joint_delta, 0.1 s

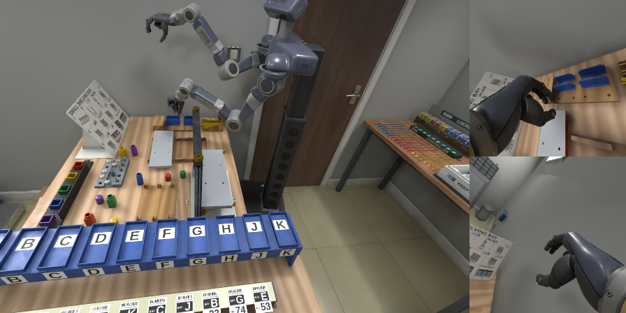R joints -45 87 29 64 -67 -73 4, 673 -51 1352, 47 -24 -85, 85 -13 51, 56, tips 15 11 124, 23 82 125, 6 82 125, -10 40 66, -22 40 59. L joints -28 36 21 82 12 -82 -42, 567 10 966, 11 -2 -99, -64 76 -8, 18, tips 15 -30 124, 24 -63 125, 6 -63 125, -10 -40 66, -22 -39 60. Torso joints 650. Base. Camera 236 1217 1610, -2 -79 -61, -99 -5 10

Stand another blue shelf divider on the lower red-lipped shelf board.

R500500500501500500499501t501500500i500500500m500499500r500500500l500500500 L494540469399513559437501t500500500i500500500m500500500r500500500l500500500
